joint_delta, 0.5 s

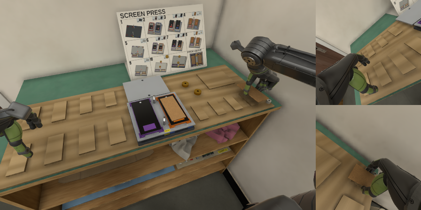R joints 94 77 -95 98 55 -100 106, 427 -548 54, -1 -1 -100, 4 -100 1, 49, tips 15 15 124, 23 79 125, 7 79 125, -10 40 59, -21 40 54. L joints 103 65 -94 133 65 -79 71, 420 220 106, 0 0 -100, -100 0 0, 76, tips 15 -1 124, 24 -92 125, 7 -92 125, -10 -40 66, -22 -39 59. Torso joints 296. Base. Head -19 46. Camera 97 -27 466, 66 -22 -72, -32 -95 0

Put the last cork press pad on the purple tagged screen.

R571519517588516487385485t501517497i499491499m500492498r500501498l500501498 L499500499500499500501499t500500500i500500500m500500500r500500500l500500500 B500500500
